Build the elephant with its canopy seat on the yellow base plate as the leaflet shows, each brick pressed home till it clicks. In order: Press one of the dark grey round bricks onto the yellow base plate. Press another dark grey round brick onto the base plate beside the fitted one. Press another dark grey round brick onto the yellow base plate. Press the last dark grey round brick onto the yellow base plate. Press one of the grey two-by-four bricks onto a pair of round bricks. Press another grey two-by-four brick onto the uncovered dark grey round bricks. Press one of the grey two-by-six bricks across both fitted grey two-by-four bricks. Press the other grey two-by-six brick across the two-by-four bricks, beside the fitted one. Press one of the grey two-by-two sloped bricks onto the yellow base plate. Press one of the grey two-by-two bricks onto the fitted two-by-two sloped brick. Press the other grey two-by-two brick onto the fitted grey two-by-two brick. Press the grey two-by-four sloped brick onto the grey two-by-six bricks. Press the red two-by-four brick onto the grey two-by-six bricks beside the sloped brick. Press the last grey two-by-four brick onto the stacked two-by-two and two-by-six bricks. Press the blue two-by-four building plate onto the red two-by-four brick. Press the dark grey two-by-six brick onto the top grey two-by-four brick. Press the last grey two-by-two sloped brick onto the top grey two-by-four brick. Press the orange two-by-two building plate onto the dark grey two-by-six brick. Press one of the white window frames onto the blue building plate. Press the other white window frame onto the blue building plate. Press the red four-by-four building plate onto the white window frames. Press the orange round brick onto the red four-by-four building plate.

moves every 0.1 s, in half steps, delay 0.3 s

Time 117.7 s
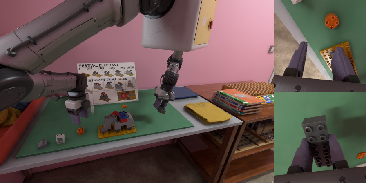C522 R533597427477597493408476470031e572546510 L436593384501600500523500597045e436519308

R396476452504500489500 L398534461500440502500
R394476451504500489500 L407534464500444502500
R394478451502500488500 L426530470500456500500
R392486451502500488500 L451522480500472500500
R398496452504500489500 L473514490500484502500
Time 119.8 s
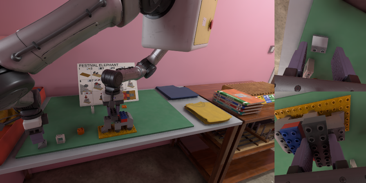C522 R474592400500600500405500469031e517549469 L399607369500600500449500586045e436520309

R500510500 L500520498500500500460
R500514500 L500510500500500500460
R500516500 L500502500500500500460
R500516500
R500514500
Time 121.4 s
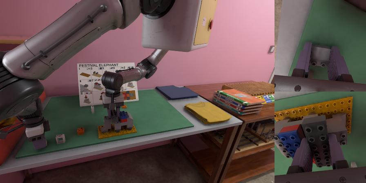C522 R474594400500600500405500469032e517549469 L399615369500600500449500586030e437524312

R500476500 L500480500
R500458502500502500500 L500464500
R501460516500512500500 L509452504
R503476535500526500497 L526448512500502500500
R508488559500544498500 L553444521500504500500
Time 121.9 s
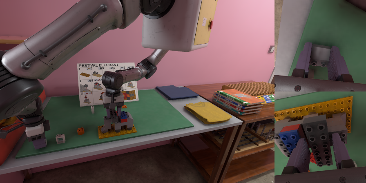C522 R474593400500600500405500469042e517549469 L399614369500600500449500586030e437523312

R512494572500556498500 L573440531500506498500
R510502578500560500500 L586446538500508498500e499482484
R510508580502560500500 L593456542500510500500e499492494
R508518579502560500500 L597466543500510500500
R510526578500562500500 L601470543500510498500
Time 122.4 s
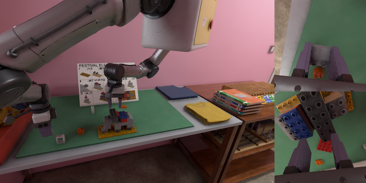C522 R475586408500600500400500492039e523551476 L407601372500600500451500587030e437517305

R510532578500562500500 L603474544500510498500
R510534580500560500500 L603476544500510500500
R508534579500560500500 L603478544500508500500
R510534580500560500500 L601482543500508500500
R510536578502560500500 L596486540500508500500
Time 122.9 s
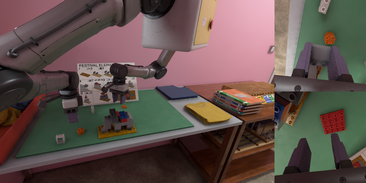C522 R478590429500600500412500547039e539555485 L432590383500600500458500591030e438519306

R510538578502560500500 L584490536500508498500e514544542
R508536571500556500500 L562498527500506498500
R507532565500550500500 L537504518500504500500
R505524546500538500500 L519508506
R505516527500524500500 L506508501
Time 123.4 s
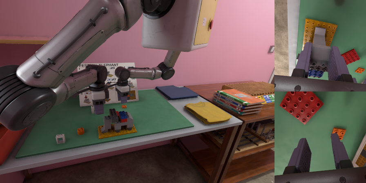C522 R480600450500600500449500586039e553556490 L458585394500600500466500594030e442531315

R500508512 L498508500
R499502504 L498506500
hold
hold
hold
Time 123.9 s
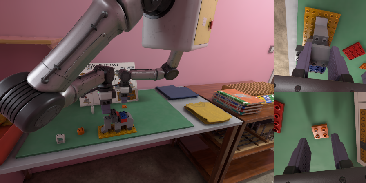C522 R482606463500600500483500598039e559557490 L465587397500600500468500595030e444535318

hold
R500516500 L498508500
R502532498 L496516499
R502538498 L500526500
R502532498 L502530500
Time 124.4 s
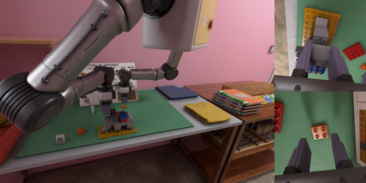C522 R481606463500600500482500598039e559557490 L465587397500600500468500595030e444535318

R500524500 L504524501
R500518500500500500461 L502516500
L500514500
L500516500
R502502502 L500518500
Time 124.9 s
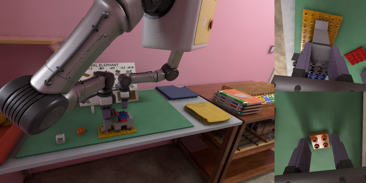C522 R482615463500600500482500598039e559558488 L465593397500600500468500595030e446537318

hold
R502502502 L500508500
L500502500
hold
hold
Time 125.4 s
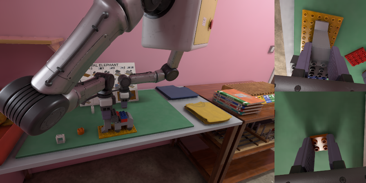C522 R482615463500600500482500598025e559558488 L465595397500600500468500595030e446537318

L500502500500500500510
L500502500500500500508
hold
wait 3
L500496500
L500476500
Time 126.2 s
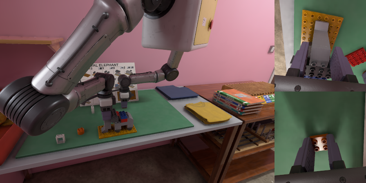C522 R482615463500600500482500598025e559558488 L465595397500600500468500595039e446537318

R502500500 L496456497500502500500e482484498
R500484500 L487458493500512500500
R499464496 L474474488500526500507
R496458479 L457488481500542500500
R495460456500498500500 L446494477500552500500
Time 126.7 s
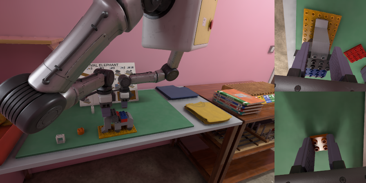C522 R482615463500600500482500598025e559558488 L465589397500600501470499595038e445536318

R489454426500494500500 L441500471498558500500
R486446407500494500500 L438506473500558500500
R486440401500494500500 L440514473500558500500
R487440397500494500500 L440520473500558500500
R487442397500494500500 L442522474500558500500
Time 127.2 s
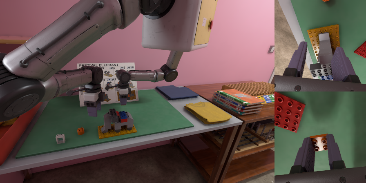C522 R480603452500600500480500598025e557559485 L452587391500600500512500599045e438525313

R487444397500494500500 L440522473500558500500
R487454395500492500500 L440524473500560500500e485470493
R487466393500492498500 L440526473500560500500e486474497
R487484397500494498500 L440526473500558502500e490480498
R487496405498494500500 L442526474500558500500e492484498
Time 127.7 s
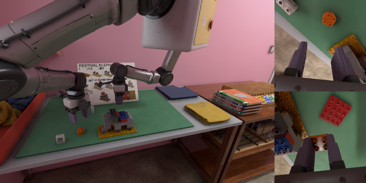C522 R477588425500600500474500597025e545561470 L436592384500600500560500580045e434516309

R492504429 L446528477500554500500e492488500
R495504456 L451524480500548500500
R498506481500498500500 L466520485500536500500
R499508494 L477512491500524500500
R500508502 L491506496
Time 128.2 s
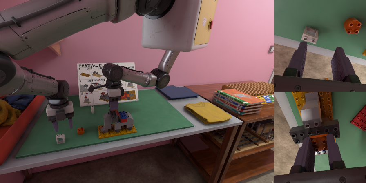C522 R474585401500600500470500595025e535559453 L421599377500600500592500540045e431510308

R502506502 L498502500
hold
R500502500
hold
hold
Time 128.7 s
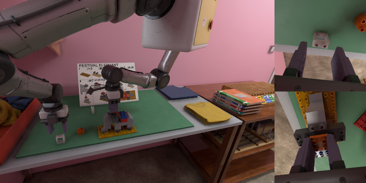C522 R474587400500600500469500595025e535559451 L417601376500600500597500526045e430510309

hold
R500504500500500500508 L500514500
R498508498 L500528500
R500510500 L502540500
R500510500 L502542500
R500514500 L500536500
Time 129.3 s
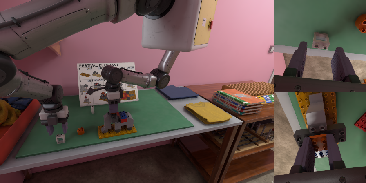C522 R474588400500600500469500595025e535559451 L417603375500600500597500526045e430510309

R500518500 L500524500502500500460
R500520500 L500512500502500502460
L500504500500500502460
R500510500
R500504500 L498502498500500500460
